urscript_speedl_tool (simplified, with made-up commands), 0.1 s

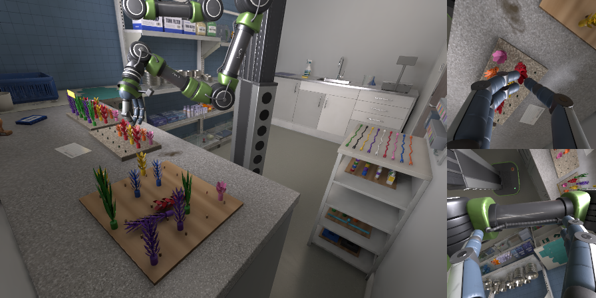R -243 -226 1255, 0 100 0, -91 0 -42, 126, tips 0 -75 146, 12 74 147, -12 74 147. L -319 278 750, 0 100 1, -25 0 -97, 6, tips 0 13 146, 12 -12 147, -12 -10 147. Base. Camera 1324, 3 45 89, 100 -6 0

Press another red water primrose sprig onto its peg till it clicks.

right: speedl(in_tool([0.000, 0.000, 0.000, 0.00, 0.00, 0.00]), a=5)
right: rq_move(0)
right: set_thumb([0.000, 0.000, 0.000])
right: set_index([0.000, 0.000, 0.000])
right: set_middle([0.000, 0.000, 0.000])
left: speedl(in_tool([0.001, 0.000, 0.021, 0.00, 0.00, 0.00]), a=5)
left: rq_move(255)
left: set_thumb([0.000, -0.016, 0.000])
left: set_index([0.000, 0.014, 0.001])
left: set_middle([0.000, 0.017, 0.001])
set_base([0.000, 0.000, 0.00])
